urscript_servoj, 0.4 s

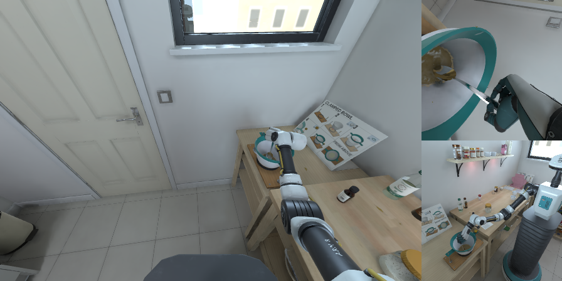R joints 40 15 66 26 -46 -98, 717 -382 186, 71 -53 -47, 50 84 -19, 4, tips 18 32 107, 18 59 108, 7 44 65, -10 42 57, -22 41 52. Torso joints 428. Base. Head 0 41. Camera 79 -4 719, 75 0 -66, 0 -100 0
servoj([0.6937, 0.2595, 1.1447, 0.4563, -0.8113, -1.7025])
rq_move(244)
set_thumb([0.018, 0.032, 0.107])
set_index([0.018, 0.059, 0.108])
set_middle([0.007, 0.044, 0.065])
set_ring([-0.010, 0.042, 0.057])
set_little([-0.022, 0.041, 0.052])
set_torso([0.428])
set_base([0.000, 0.000, 0.0000])
set_head([-0.0008, 0.7193])

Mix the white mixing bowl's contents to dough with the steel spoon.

servoj([0.7218, 0.2704, 1.2438, 0.4264, -0.9304, -1.6447])
rq_move(255)
set_thumb([0.018, 0.035, 0.105])
set_index([0.019, 0.053, 0.105])
set_ring([-0.011, 0.042, 0.057])
set_little([-0.021, 0.041, 0.052])
set_base([0.000, 0.000, 0.0003])
